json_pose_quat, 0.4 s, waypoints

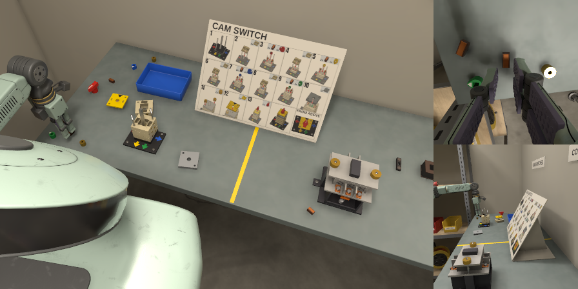R 620 334 42, 5 -2 -100, -31 -95 0, 20. Base. Camera 24 -224 885, 59 7 -80, 16 -99 2
{"arm": {"position": [0.620, 0.334, 0.042], "rotation": [0.006, 0.987, -0.156, 0.024], "gripper": 0.020}, "base": [0.000, 0.000, 0.000]}

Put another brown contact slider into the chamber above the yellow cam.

{"arm": {"position": [0.620, 0.333, 0.025], "rotation": [0.004, 0.987, -0.157, 0.026]}}
